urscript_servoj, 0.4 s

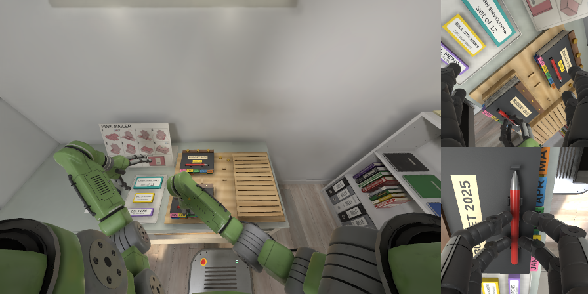R joints -52 -2 39 68 133 130 3, 348 143 118, 1 1 -100, -100 -3 -1, 12, tips 19 -10 147, 18 18 147, -18 12 147, -18 -12 146. L joints 39 -17 68 71 141 150 -126, 455 383 265, 30 -21 -93, 75 -54 37, 126, tips 18 74 147, 18 -74 147, -18 -74 147, -18 74 147. Torso joints 824. Base. Camera 109 1 866, 63 -1 -77, -1 -100 0
servoj([-0.9093, -0.0375, 0.6798, 1.1788, 2.3130, 2.2699, 0.0596]) # right
rq_move(230) # right
set_thumb([0.019, -0.010, 0.147]) # right
set_index([0.018, 0.018, 0.147]) # right
set_middle([-0.018, 0.012, 0.147]) # right
set_ring([-0.018, -0.012, 0.146]) # right
servoj([0.6759, -0.3033, 1.1809, 1.2475, 2.4593, 2.6214, -2.1942]) # left
rq_move(0) # left
set_thumb([0.018, 0.074, 0.147]) # left
set_index([0.018, -0.074, 0.147]) # left
set_middle([-0.018, -0.074, 0.147]) # left
set_ring([-0.018, 0.074, 0.147]) # left
set_torso([0.824])
set_base([0.000, 0.000, 0.0000])

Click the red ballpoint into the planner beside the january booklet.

servoj([-0.9093, -0.0281, 0.6555, 1.1745, 2.3326, 2.2389, 0.0797]) # right
rq_move(247) # right
set_thumb([0.019, -0.009, 0.147]) # right
set_index([0.018, 0.010, 0.146]) # right
set_middle([-0.018, 0.010, 0.147]) # right
set_ring([-0.018, -0.011, 0.146]) # right
servoj([0.6756, -0.3011, 1.1791, 1.2462, 2.4600, 2.6203, -2.1933]) # left
set_base([0.000, 0.000, 0.0001])
